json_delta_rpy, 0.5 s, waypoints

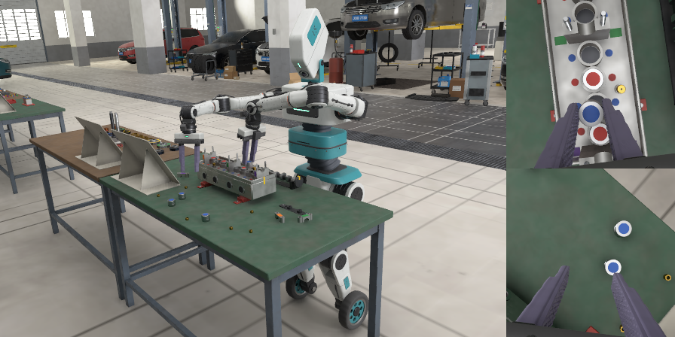R 632 -250 148, 16 11 -98, 52 -85 -1, 59. L 423 -76 176, 1 -24 -97, -100 0 -1, 33. Base. Camera 1667 1447 763, -61 -73 -30, -76 65 -5

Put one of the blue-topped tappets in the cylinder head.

{"right": {"position": {"x": 35.5, "y": -34.3, "z": -63.6}, "rotation": {"roll": 1.4, "pitch": -2.9, "yaw": -17.1}}, "left": {"position": {"x": -8.4, "y": -5.5, "z": -15.7}, "rotation": {"roll": -0.3, "pitch": 0.2, "yaw": -1.0}, "grip": 0.00}}
